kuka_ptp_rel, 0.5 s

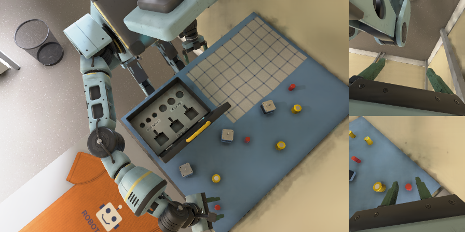R joints 118 36 -81 45 -60 64 -60, 749 -280 865, 35 60 -72, 87 -50 1, 45. L joints -37 7 -9 130 -2 -27 0, 134 193 546, 53 -16 -83, 17 98 -8, 110. Torso joints 304. Base. Camera 691 -338 1829, -29 16 -94, 65 76 -7

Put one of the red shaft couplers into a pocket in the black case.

R: PTP_REL {A1 -2.93, A2 -0.88, A3 0.60, A4 -1.85, A5 0.26, A6 -1.54, A7 -2.73}
